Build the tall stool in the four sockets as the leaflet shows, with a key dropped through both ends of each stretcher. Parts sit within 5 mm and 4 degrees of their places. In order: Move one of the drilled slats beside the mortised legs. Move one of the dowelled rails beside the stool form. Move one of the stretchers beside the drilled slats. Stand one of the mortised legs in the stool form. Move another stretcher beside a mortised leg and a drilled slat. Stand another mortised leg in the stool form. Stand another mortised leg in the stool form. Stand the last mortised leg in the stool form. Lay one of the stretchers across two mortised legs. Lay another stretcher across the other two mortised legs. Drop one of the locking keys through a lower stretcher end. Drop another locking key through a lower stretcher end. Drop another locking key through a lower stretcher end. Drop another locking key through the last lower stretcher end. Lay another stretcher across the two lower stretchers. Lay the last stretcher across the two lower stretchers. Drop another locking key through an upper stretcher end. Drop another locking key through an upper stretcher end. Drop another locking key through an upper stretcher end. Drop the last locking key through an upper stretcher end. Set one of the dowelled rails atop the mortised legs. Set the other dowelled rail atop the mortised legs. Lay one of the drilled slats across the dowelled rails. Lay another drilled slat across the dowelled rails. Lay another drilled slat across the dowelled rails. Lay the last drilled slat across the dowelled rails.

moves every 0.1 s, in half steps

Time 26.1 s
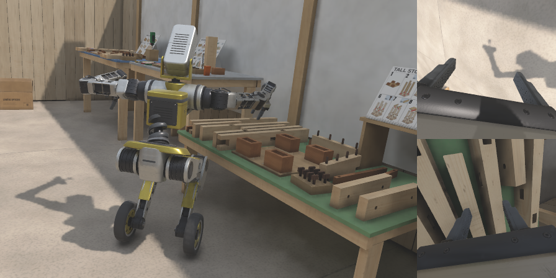C515 R587612823471591528451460577059e577574742 L350609825457584532542550424110e346573741

L462480514497518519500
L469484508498512515500
L483490504498506509500
hold
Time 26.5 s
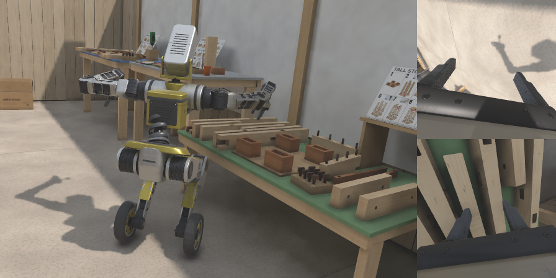C515 R587612823471591528451460577059e577574742 L343606826451580535529552420110e345572740

hold
hold
B499500497
B497500490
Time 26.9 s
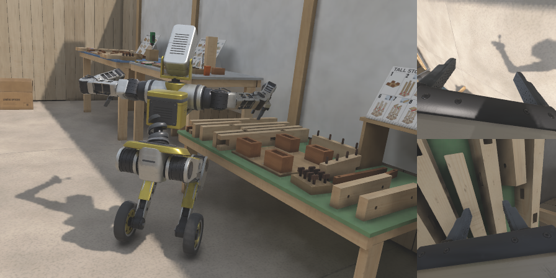C515 R588612822471591528451460578059e577574741 L344606827452580535528552420110e345572741

B493500480
R502500500 B489500469
R503500497 L502498500 B486501459
L502498501 B483501449
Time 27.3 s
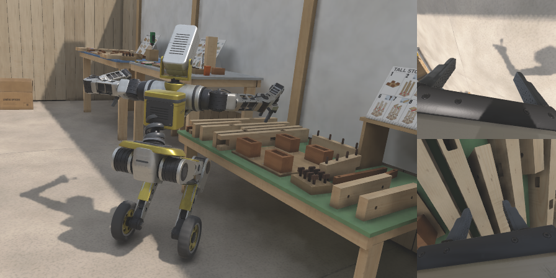C515 R599612804474591531459461582059e580574727 L358605834455580540520552417110e349572747

B480501441
B477501434
L500500500 B475502429
R501500498 L502500500502502500500 B474502425
